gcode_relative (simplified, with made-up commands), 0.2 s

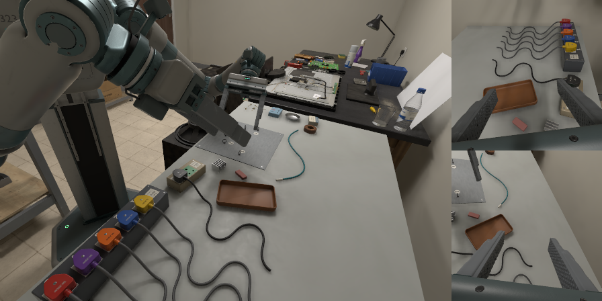R 666 263 320, 9 74 -67, 96 12 25, 77. L 447 448 197, 60 -59 -55, -68 -73 5, 104. Camera 963 67 526, -69 46 -57, 51 85 6

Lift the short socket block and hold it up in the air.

T1 G91 G1 X-24.2 Y15.7 Z-15.4 A1.6 B2.5 C-3.2 S70.9
T2 G91 G1 X-11.1 Y-34.9 Z-29.1 A0.3 B-0.9 C-6.5 S101.5
